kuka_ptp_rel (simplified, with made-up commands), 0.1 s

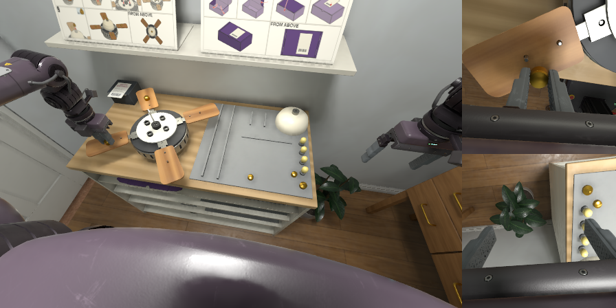R joints 146 61 -145 110 -79 21 129, 434 -356 1093, 0 0 -100, 0 100 0, 110. L joints 109 77 -123 80 -76 7 -82, 436 539 966, -1 0 -100, 9 -100 0, 22. Torso joints 798. Base. Head 10 57. Camera 124 14 1495, 53 10 -84, 18 -98 0

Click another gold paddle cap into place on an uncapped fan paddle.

L: PTP_REL {A1 -0.09, A2 -0.32, A3 -0.01, A4 -0.63, A5 0.03, A6 0.25, A7 -0.30}
L: GRIP(0.0)
